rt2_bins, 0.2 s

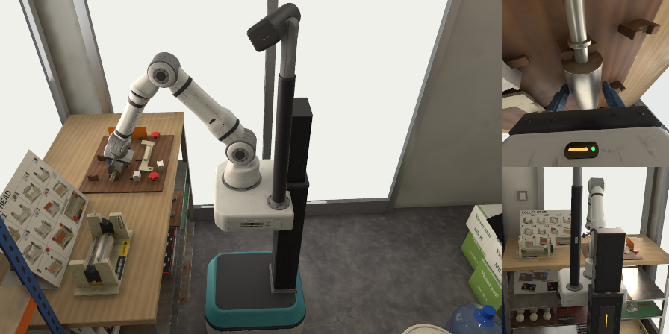R 600 -148 42, 30 -46 -84, 94 -1 34, 64. Base. Camera 84 1231 1099, -4 -78 -62, -100 4 1

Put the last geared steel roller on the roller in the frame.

0 128 128 128 128 128 128 200 128 128 128
